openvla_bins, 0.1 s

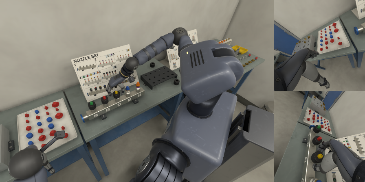R -126 15 891, 0 71 70, -98 13 -13, 49, tips 15 15 125, 23 79 126, 6 78 126, -10 40 66, -22 39 59. L -366 276 561, -1 71 70, 83 40 -40, 96, tips 15 12 123, 21 -106 124, 4 -106 125, -13 -107 122, -28 -104 102. Base. Camera 761, 1 -71 -70

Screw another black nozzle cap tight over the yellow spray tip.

129 128 128 128 110 110 131 128 128 128 128 128 128 128 128 128 128 128 128 128 128 128 128 128 128 128 128 128 255 128 128 128 128 128 128 128 128 128 128 128 128 128 128 128 128 128 128
